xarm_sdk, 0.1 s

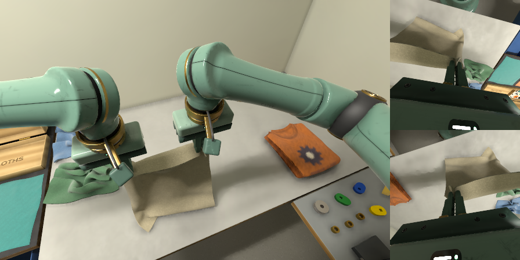R 381 -46 1097, 8 2 -100, -25 97 0, 4. L 336 123 1096, 7 2 -100, -24 97 0, 4. Base. Head -6 49. Camera 118 -7 1458, 66 -7 -75, -10 -100 0
right.set_servo_cartesian([380.6, -46.5, 1096.7, -179.9, 4.8, -165.7])
right.set_gripper_position(33)
left.set_servo_cartesian([336.3, 122.7, 1095.6, 179.9, 4.3, -166.0])
left.set_gripper_position(32)
base.move(0.0, 0.0, 0.0)
head.move(-5.7, 48.7)

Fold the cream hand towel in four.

right.set_servo_cartesian([401.6, -41.5, 1076.3, -179.9, 5.2, -165.7])
right.set_gripper_position(20)
left.set_servo_cartesian([357.4, 128.7, 1073.2, 179.9, 4.7, -166.1])
left.set_gripper_position(20)
base.move(0.1, 0.0, 0.0)
